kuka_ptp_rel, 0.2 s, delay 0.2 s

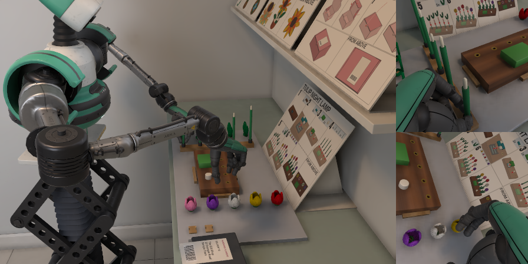R joints 75 68 -77 111 89 -52 -12, 472 -188 155, 0 0 -100, 61 79 0, 47, tips 15 16 125, 24 77 125, 6 78 126, -10 40 66, -21 39 59. L joints 90 103 -127 131 69 -13 37, 323 252 54, -2 -53 -85, -100 5 -1, 0, tips 15 -37 124, 16 -56 125, 6 -44 72, -10 -40 63, -21 -39 57. Torso joints 319. Base. Camera 456 -1187 723, -5 91 -40, 100 4 -2

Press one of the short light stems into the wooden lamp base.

R: PTP_REL {A1 0.00, A2 -0.08, A3 -0.01, A4 -0.08, A5 0.00, A6 -0.02, A7 -0.01}
R: GRIP(47.2)
L: PTP_REL {A1 -0.85, A2 3.24, A3 8.05, A4 2.45, A5 14.18, A6 -6.49, A7 -11.63}
L: GRIP(0.4)
L: SET_middle({middle_x 0.0, middle_y -0.1, middle_z -1.9})
L: SET_ring({ring_x 0.1, ring_y 0.1, ring_z -1.8})
L: SET_little({little_x -0.6, little_y -0.1, little_z -1.6})
